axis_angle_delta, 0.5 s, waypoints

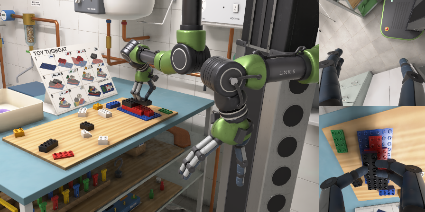R 126 -538 76, -2 0 -100, 84 54 -2, 15, tips 0 -17 129, 12 15 130, -12 15 130. L 148 222 140, 28 0 -96, -96 0 -28, 126, tips 0 75 145, 12 -74 147, -12 -74 147. Base. Camera 470 819 529, -28 -90 -32, -96 28 5

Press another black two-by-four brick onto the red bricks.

right position: 0.0 -0.1 -1.4; rotation: -0.25 0.85 0.46 0.2; gripper: 0.0; thumb: 0.0 0.7 -0.4; index: 0.0 -0.5 -0.3; middle: 0.0 -0.5 -0.3
left position: 0.0 0.0 0.0
base: 0.0 0.0 0.0
